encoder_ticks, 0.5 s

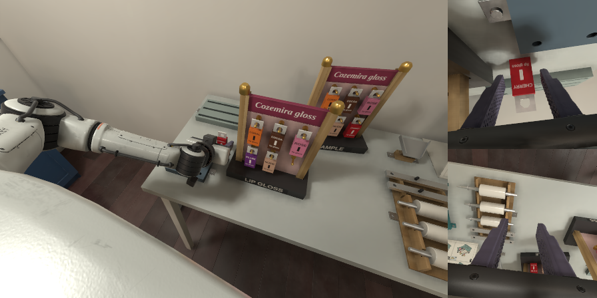R joints 105 69 -77 122 99 -100 46, 406 -289 315, 26 4 -97, -14 99 0, 46. L joints 58 54 -96 110 -2 -62 99, 566 271 37, 81 11 -57, -14 99 0, 58. Torso joints 393. Base. Head 28 49. Camera 139 37 559, 58 31 -75, 47 -88 0
3246,2834,1175,3438,3173,913,2572,46,2707,2659,952,3297,2026,1338,3179,58,393,0,0,2048,2366,2605

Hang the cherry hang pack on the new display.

3246,2834,1175,3437,3173,913,2572,46,2709,2659,953,3297,2028,1339,3177,31,393,0,0,2048,2366,2605
